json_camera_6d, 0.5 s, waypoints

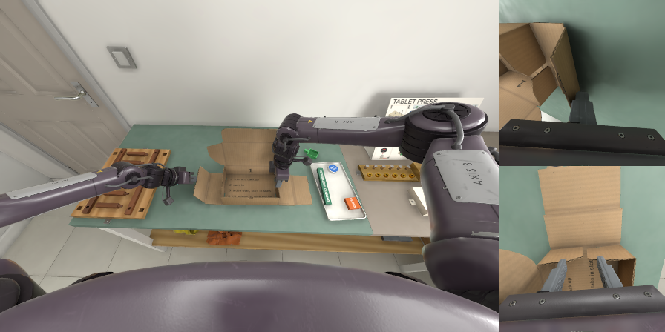R 121 57 715, 0 57 82, -1 82 -57, 50. L -232 60 739, 47 12 88, -88 6 46, 0. Base. Head 0 54. Camera 693, 0 -58 -81
{"right": {"position": [0.121, 0.057, 0.715], "rotation": [1.000, 0.011, -0.003, -0.010, 0.825, -0.566], "gripper": 0.050}, "left": {"position": [-0.232, 0.060, 0.739], "rotation": [0.000, 0.991, -0.134, -0.884, 0.062, 0.464], "gripper": 0.000}, "base": [0.000, 0.000, 0.000], "head": [0.000, 0.948]}

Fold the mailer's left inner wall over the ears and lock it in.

{"right": {"position": [0.123, 0.066, 0.725], "rotation": [1.000, 0.009, 0.000, -0.008, 0.816, -0.578], "gripper": 0.053}, "left": {"position": [-0.170, 0.044, 0.720], "rotation": [-0.003, 0.993, -0.121, -0.943, 0.037, 0.331], "gripper": 0.040}, "base": [0.000, 0.000, 0.001], "head": [0.000, 0.948]}
